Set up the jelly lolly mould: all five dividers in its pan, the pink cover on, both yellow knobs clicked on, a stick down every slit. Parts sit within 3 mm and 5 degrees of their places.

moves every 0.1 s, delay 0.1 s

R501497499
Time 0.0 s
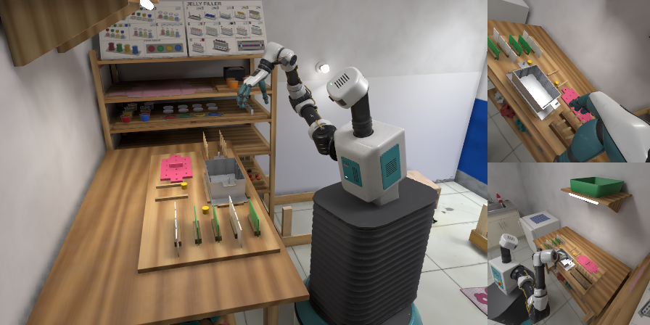C524 R511582595500600500413500451096t515488623i521606624m504606625r487607622l472604602e569592648

hold
Ri501500500r500489501l500498501
Ri502500500m501500500r500458494l502476507
Rm502500500r502436467l506446496
Rm502500500r503448447l507438468
Ri501500500r502475456l504461454
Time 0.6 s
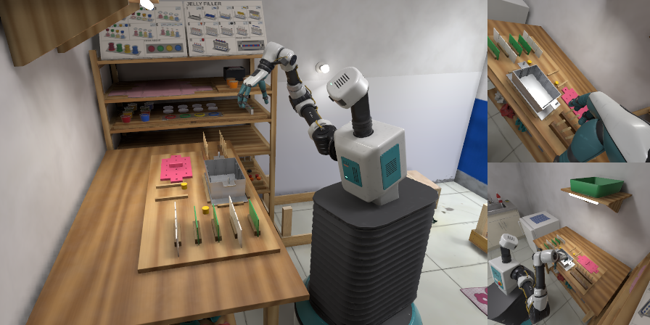C524 R511582595500600500413500451096t515488623i523605624m505606625r488564614l474578609e569592648

Rl502488462
Rl500500484
Rr500501495l501500495
R502496499e495503500
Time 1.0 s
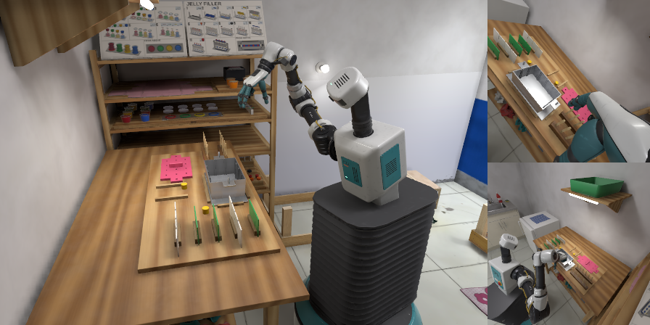C524 R511582595500600500413500451096t515488623i524605624m506606625r490539571l479539562e569592648

R503493499e495500501
R503488500l500501499e495496502
R503484500500500501500e494492502
R502480499e493488503
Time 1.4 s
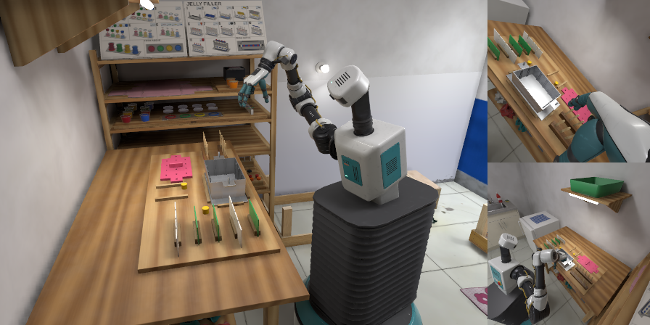C524 R511581596500600500413500451096t515488623i524605624m506606625r490540567l479539560e570590649

R502477499e492484503
R502472499e498476503
R502470499e506468503
R502467498e518457502
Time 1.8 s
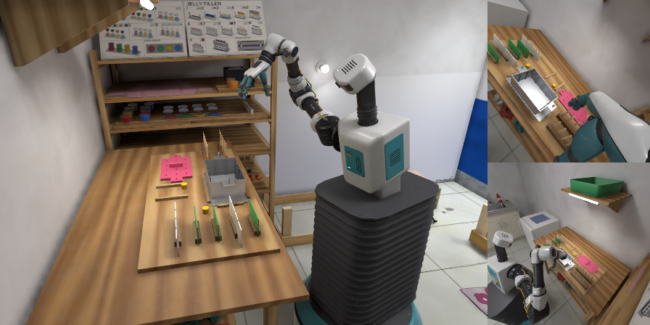C524 R512574596499600500413499451096t515488623i524605624m506606625r490540566l479539560e570583650

R502468498e513462502
R502470498e504470503
R500472499e499475504
R499473499e500475503
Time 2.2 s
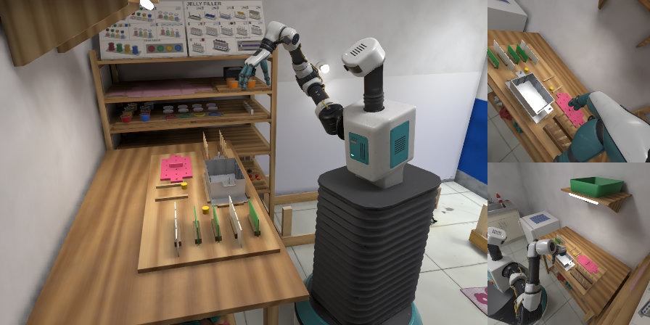C524 R513561596500600500413500451096t515488623i524605624m506606625r490540566l479539560e576566651

R500473498e501474503
R501473498e500476503
R501473498e501475503
R501474498e498478503
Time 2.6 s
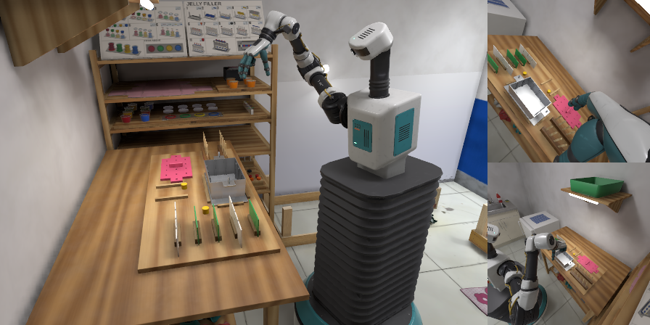C524 R512552596500600500413499451096t515488623i524605624m506606625r490540566l479539560e578554652

R500474498e499476503
R500474497e501474502
R499472498e505469501
R500473498e501474502
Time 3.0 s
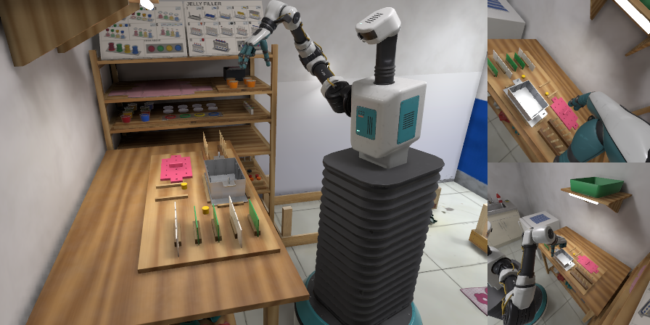C524 R512542596500600500413500451096t515488623i524605624m506606625r490540566l479539560e580542652

R500473498e500475502
R500473497e501474502
R499472498e503471501
R499473498e502472501
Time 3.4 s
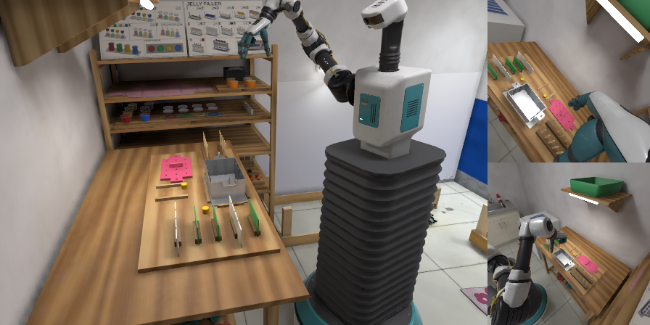C524 R512533596499600500413499451096t515488623i524605624m506606625r490540566l479539560e583529653

R499475497e499477502
R499475497e499477502
R499475498e499477502
R500475498e500476501
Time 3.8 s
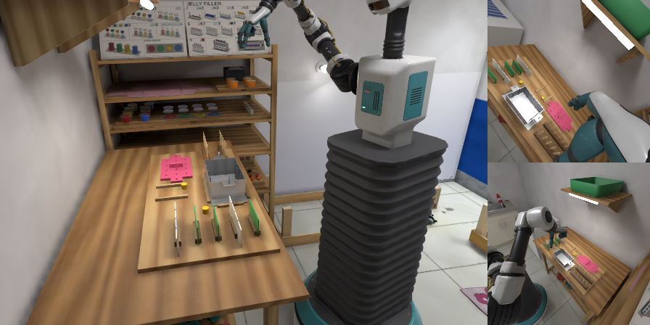C524 R512523596500600500413500451096t515488623i524605624m506606625r490540566l479539560e585517653

R500476497e500477501
R499476497e499477501
R499477497e497480502
R499477498e496482503
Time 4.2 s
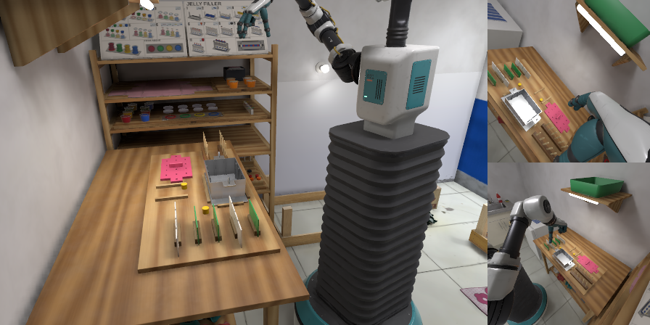C524 R512514596500600500413500451096t515488623i524605624m506606625r490540566l479539560e586506652

R499477498e496482502
R499477497e497479501
R499477497e497479501
R500477497e497481502
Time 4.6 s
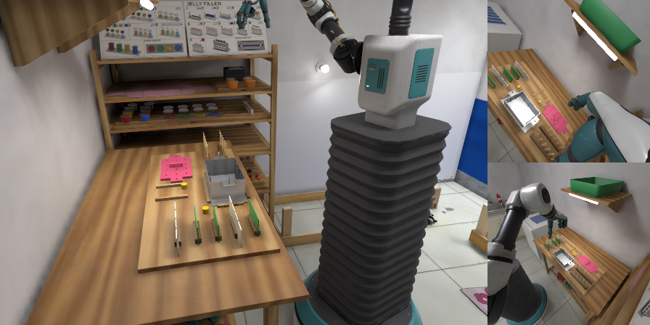C524 R512506596499600500413499451096t515488623i524605624m506606625r490540566l479539560e587497653

R499478497500500499500e495484502
R499480498e489490505
R499484498e484498507
R499488497e488501505
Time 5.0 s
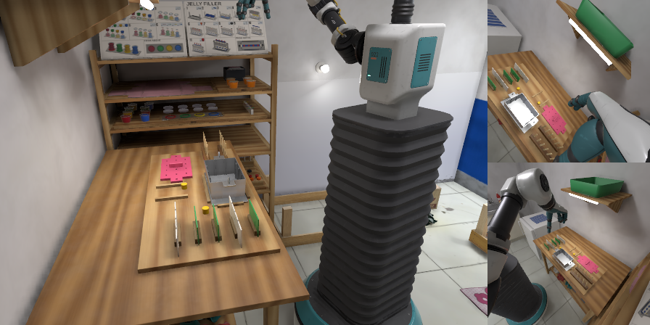C524 R512499596500600500413500451096t515488623i524605624m506606625r490540566l479539560e587488653

R499492497e494500502
hold
hold
hold
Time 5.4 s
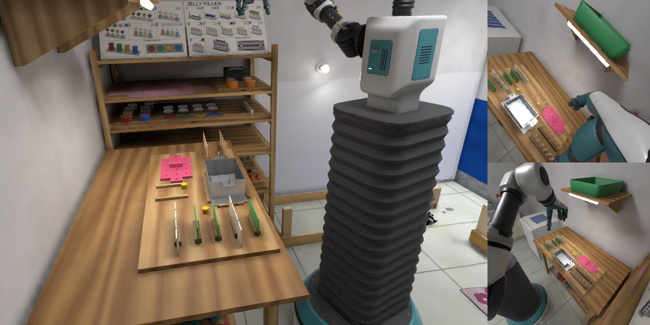C524 R511495596500600500413500451096t515488623i524605624m506606625r490540566l479539560e584487654

B501503499
B504510496
B508519492
B512527489
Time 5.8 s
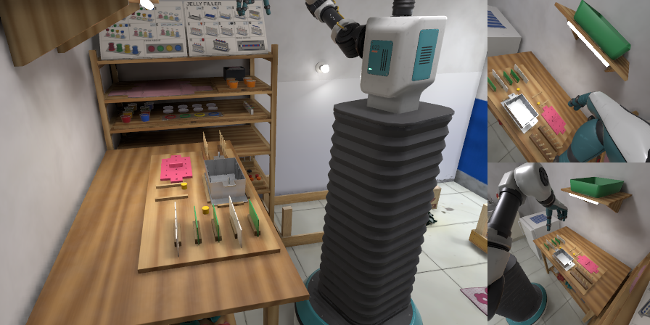C524 R512496596500600499413500451096t515488623i524605624m506606625r490540566l479539560e585487652

B516536486
B519544483
B523552480
B525556478
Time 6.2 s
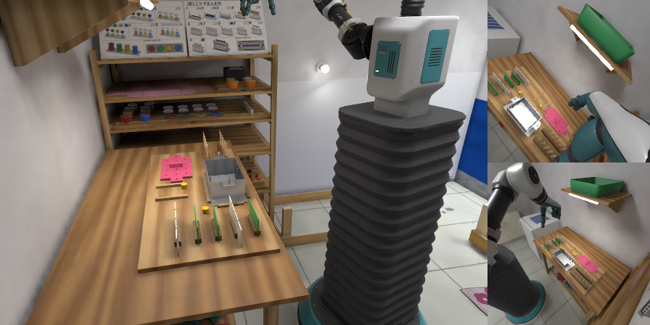C524 R516496584500600500411500455096t515488623i524605624m506606625r490540566l479539560e592485638

B528561475
B528563474
B529566474
B529566474
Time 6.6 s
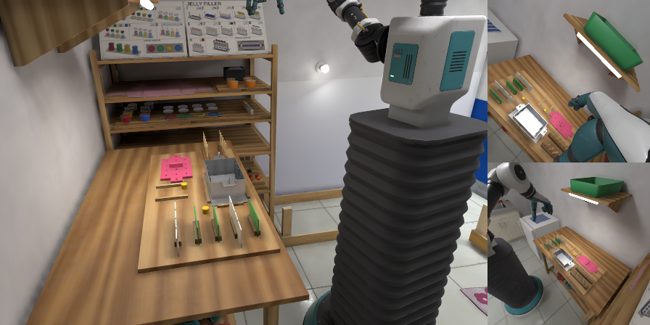C524 R521495565500600500408500461096t515488623i524605624m506606625r490540566l479539560e600486614

B530566474
R498498498 B529564474
B527560476
B525556478
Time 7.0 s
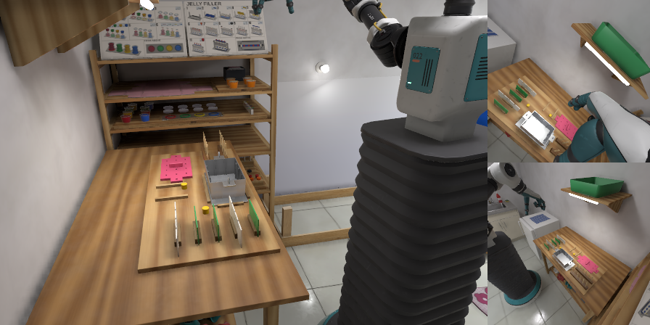C524 R526495542500600500405500468096t515488623i524605624m506606625r490540566l479539560e608487586

B522550480
B518543483
B515535486
B512527489
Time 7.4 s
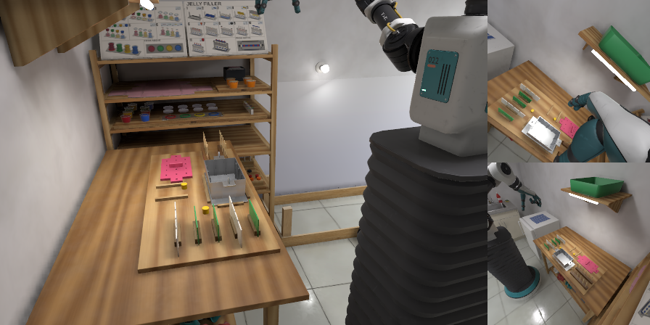C524 R527495525500600500404500473096t515488623i524605624m506606625r490540566l479539560e612488564

B508519492
B504509496
hold
hold
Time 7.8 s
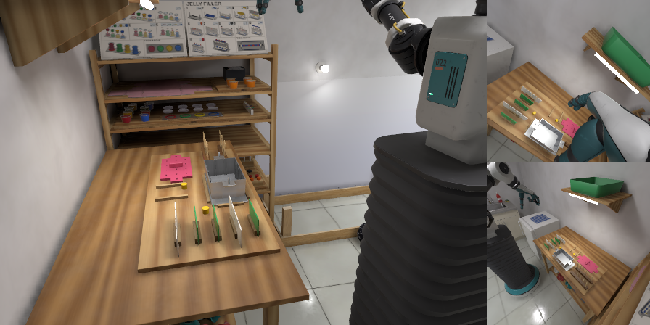C524 R528495518500600500403500476096t515488623i524605624m506606625r490540566l479539560e613488556

hold
hold
hold
hold
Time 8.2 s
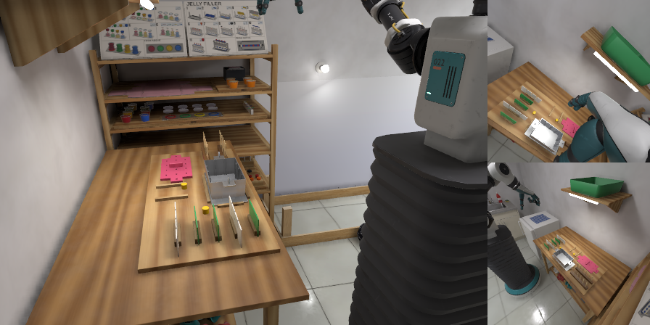C524 R528495520500600499403500476096t515488623i524605624m506606625r490540566l479539560e614487555

hold
hold
hold
hold
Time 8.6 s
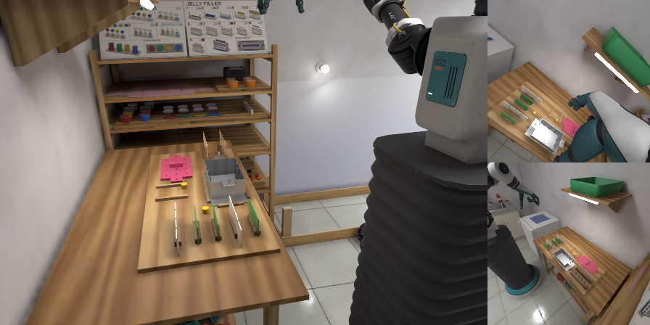C524 R528495519500600500403500476096t515488623i524605624m506606625r490540566l479539560e614487555

hold
R499498497
R497500497
R494502497501499500500
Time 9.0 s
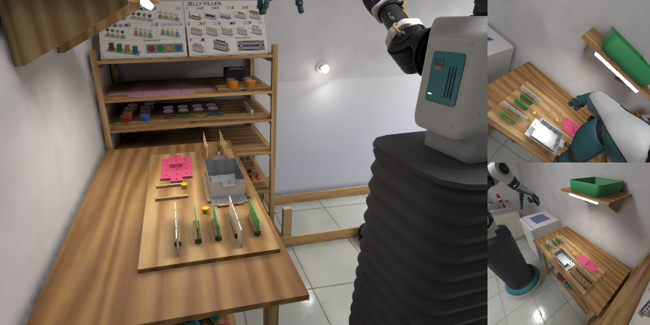C524 R528495519500600500403500476096t515488623i524605624m506606625r490540566l479539560e614487555

R490505498501498500500
R486507498501498500500
R483510498501498501500
R480513497501497501500
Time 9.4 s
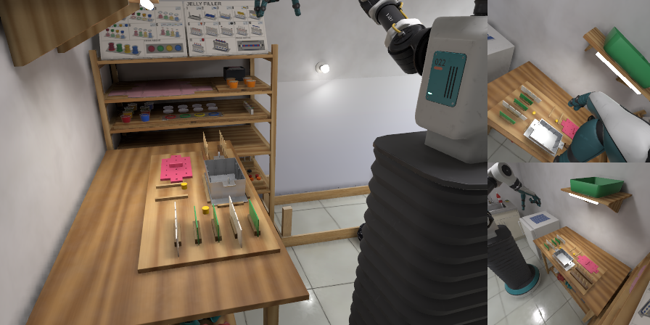C524 R526497519500600501403500474096t515488623i524605624m506606625r490540566l479539560e611489556

R478516496501496501500
R475519496502496501500
R473522495502496502500
R472526494502495502500
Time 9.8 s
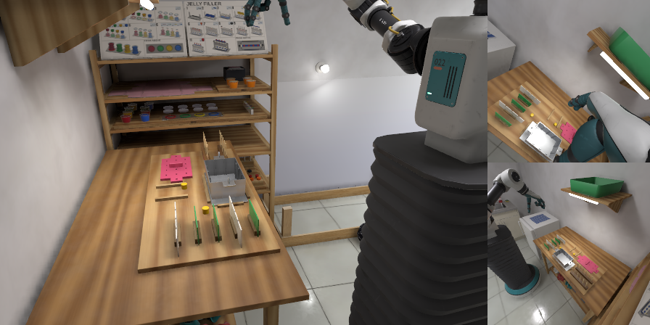C524 R517504519499600502405500470096t515488623i524605624m506606625r490540566l479539560e603495558

R471529492501495502500
R469532491501495502500
R469535489501496502500e471540498
R470537487501496503500e470545495
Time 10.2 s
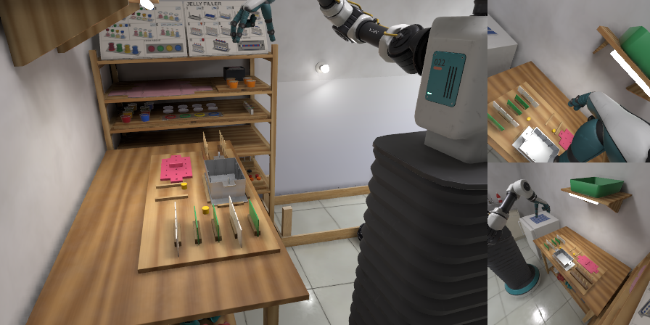C524 R508514517497600503407498464096t515488623i524605624m506606625r490540566l479539560e592508559

R471540484500496503500e470553492
R472543483500496503500e475552490
R475544482500497503500e479551488
R478546481499497503500e483550484
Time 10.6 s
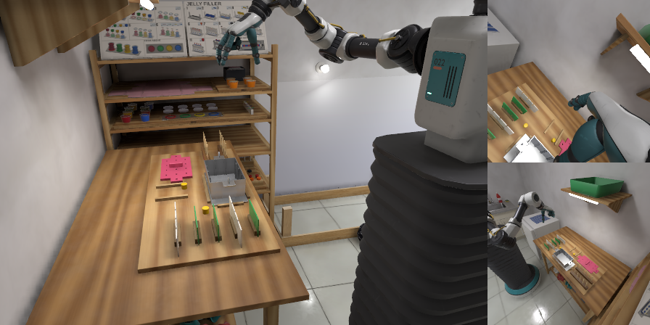C524 R495532512493600503409495458096t515488623i524605624m506606625r490540566l479539560e580526556

R481548479499498503500e487552482
R484548479499499503500
R488547478499499503500
R491548477499500502500
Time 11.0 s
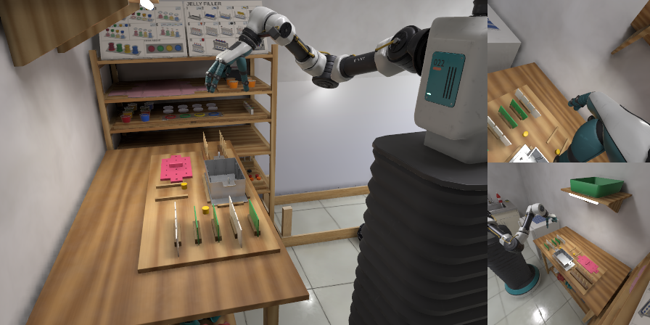C524 R487551505489599501411491456096t515488623i524605624m506606625r490540566l479539560e574547549

R494547478499501502500
R497545478498502502500
R499543480499503501500
R501540481499504500500
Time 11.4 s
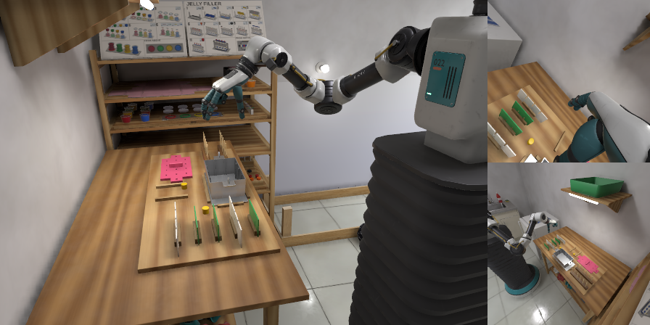C524 R484570497487599499411487457096t515488623i524605624m506606625r490540566l479539560e574567538

R502537483499505499500
R503533485499506499500
R504531486500507498500
R505527487500507497500
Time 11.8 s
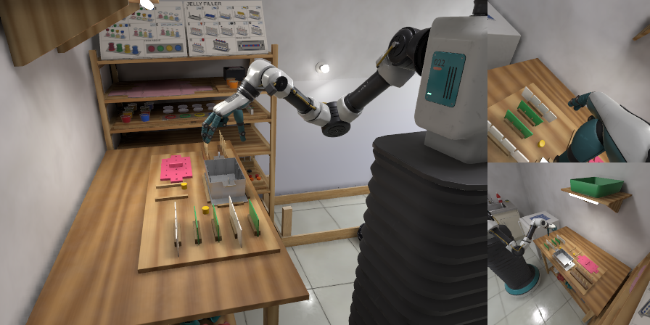C524 R485586490487599498408487463096t515488623i524605624m506606625r490540566l479539560e577582524

R505524487500507496500
R506521487501507496500
R506519487501506496500
R506516488501505496500
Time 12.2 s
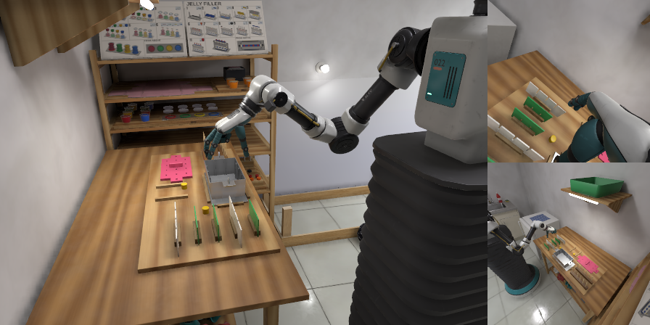C524 R487596486492600499404492472096t515488623i524605624m506606625r490540566l479539560e580591510

R505513489500505496500
R505511490500504496500
R505509491500504497500
R505507492501503498500
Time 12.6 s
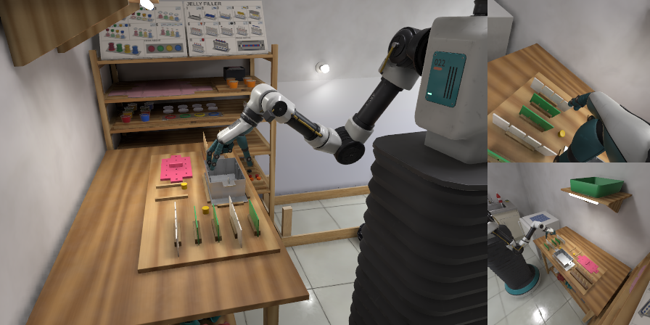C524 R489603482497600499402497479096t515488623i524605624m506606625r490540566l479539560e581596500

R504504494501502498500
R503502496
hold
hold
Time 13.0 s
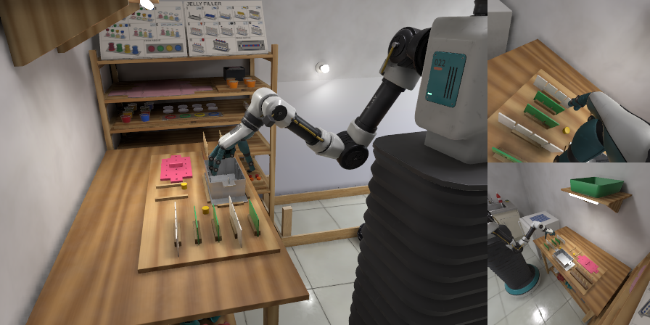C524 R490605479500600500402500481096t515488623i524605624m506606625r490540566l479539560e581597495

hold
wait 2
R501497498
R501497497
hold
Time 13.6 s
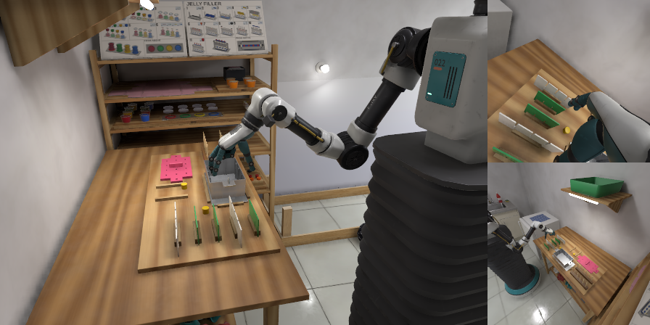C524 R490605479500600500402500481096t515488623i524605624m506606625r490540566l479539560e581597495

hold
hold
R501504499t500506501i500491501m500493500
R501512498t500512501i500485501m500488500
R501523497t500513501i500486501m500488500
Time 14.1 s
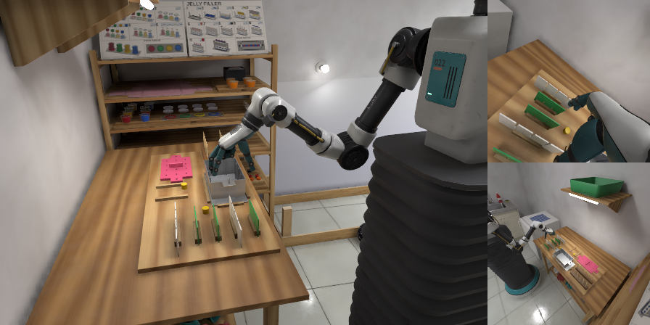C524 R490605479500600500402500481096t515489623i524603625m506605625r490540566l479539560e581597494

R500532496t500513500i500489500m500488500
R500537495t500512500i500489500m500488500
R500538496500499500500t500513500i500490500m500488500
R500534496t500513500i500489500m500488500
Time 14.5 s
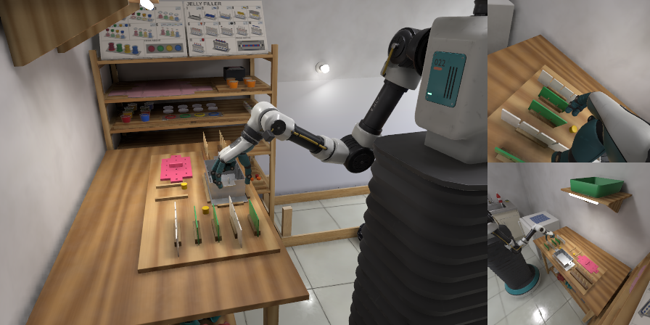C524 R490617478500600500402500481067t515506624i524586626m506589625r490540566l479539560e586599492

R500529498t500511500i500488500m500488500
R501522499t500510500i500488500m500488500
R501516499t500509500i500494500m500489500
R501509499t500508500i500495500m500495500
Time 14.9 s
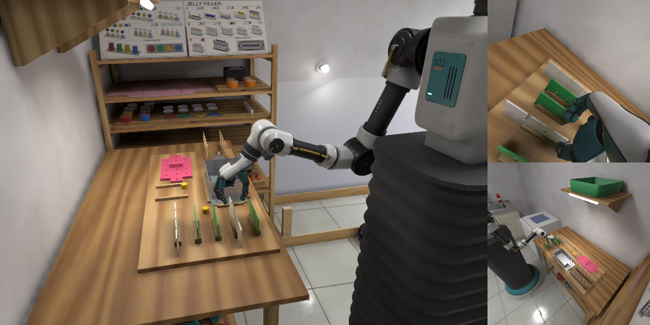C524 R490629477500600500402500480038t515520624i524571626m506574625r490540566l479539560e590601490

Rt500503500m500496500
Rt500499500m500499500
Rt500504499i500497499m500496499r500500499l500500499
Rt500502500i500500499m500499500r500500499l501500500
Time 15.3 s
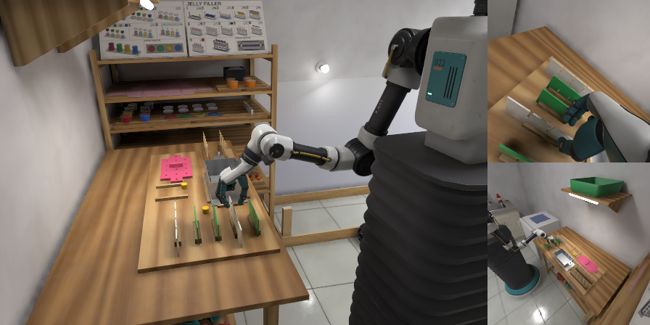C524 R490632477500600500402500480026t515526624i524566626m506567625r490540566l479539560e591601490

R501502499t500504500i500494500m500495500r501500500
R500508499t500503500i500496500r500500501l500500501
R500513500t500504500m500495500
R500515500t500504500i500495500m500495500
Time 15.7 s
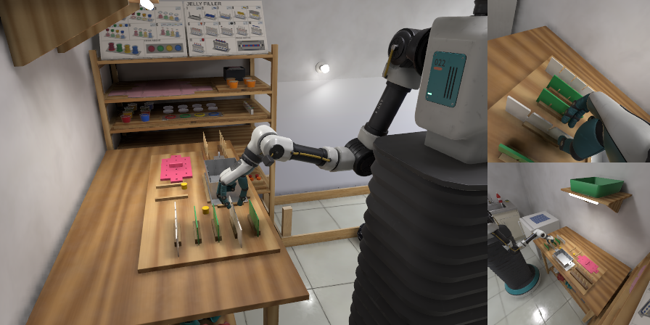C524 R490633477500600500402500481018t515529624i524562625m506563625r490540566l479539560e591601490

R501512500t500504500m500495500
Rt500504500i500496500m500495500
Rt500504500i500495500m500495500
Rt500504500i500495500m500495500
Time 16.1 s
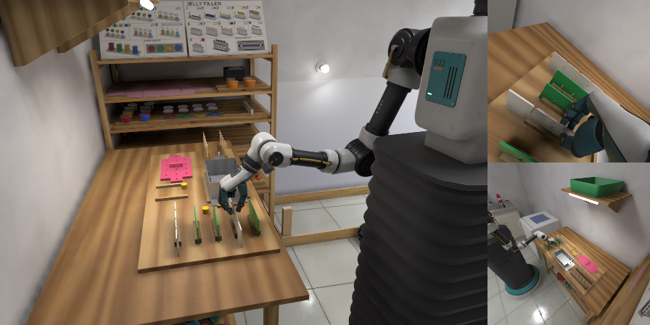C524 R490638478500600500402500481009t515533624i524558626m506558625r490540567l478539560e592601490

Rt500504500i500495500m500495500
Rt500504500i500496500
Rt500503499i499498499m500498499r500500499
Rt501509497i499496498m500496497r500500498l501500498
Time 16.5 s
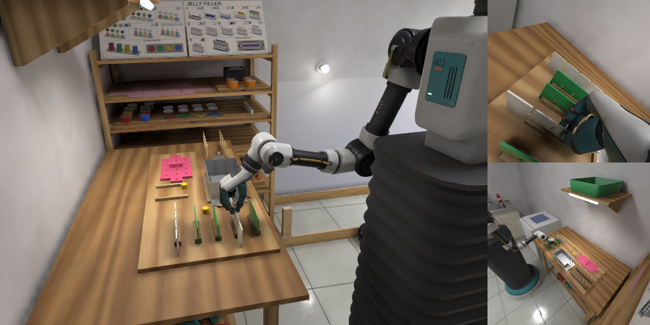C524 R490638478500600500402500481001t515537625i524553626m506553626r490540567l478539560e592601490

R501495499t501515494i498493497m500493496r500500497
R500488499t502517494i498492497m499492496r500500497l501500497
R500475499r500500497
R500462499i498492497m499492496r500500497l501500497
